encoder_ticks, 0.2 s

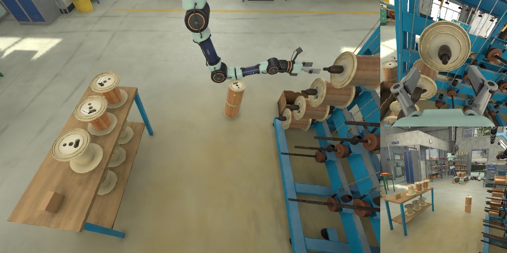R joints -59 15 93 0 -19 161, 337 568 306, 51 86 0, 81 -48 32, 96. Torso joints 184. Base. Camera 859 -393 1020, -53 19 -82, 40 91 -5
1373,2222,3109,2045,1837,3884,96,184,0,0,2048

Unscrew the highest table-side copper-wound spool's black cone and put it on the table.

1373,2235,3092,2046,1842,3882,96,184,0,0,2048
